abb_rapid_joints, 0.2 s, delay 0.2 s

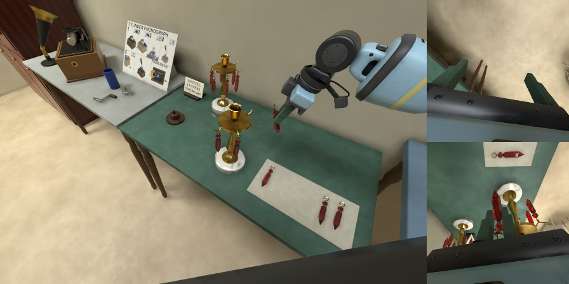R joints 108 54 -79 97 93 -79 -16, 553 -266 238, 17 27 -95, -85 53 0, 16. L joints 136 78 -93 113 -78 106 -143, 399 420 328, 0 0 -100, 0 100 0, 110. Torso joints 437. Base. Camera 175 -12 586, 66 -10 -75, -15 -99 0
T_ROB_R: MoveAbsJ [107.9,54.2,-78.9,97.0,92.7,-79.3,-16.0], vmax, fine, tool0;
T_ROB_R: g_MoveTo 16.1;
T_ROB_L: MoveAbsJ [135.5,78.2,-92.8,113.1,-78.0,105.6,-143.4], vmax, fine, tool0;
T_ROB_L: g_MoveTo 110.0;
Set_torso [436.9];
Set_base [0.0,0.0,0.0];

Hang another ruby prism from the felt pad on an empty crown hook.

T_ROB_R: MoveAbsJ [107.6,54.3,-78.8,97.6,92.6,-79.0,-15.7], vmax, fine, tool0;
T_ROB_R: g_MoveTo 12.1;
Set_base [-0.1,0.0,0.0];
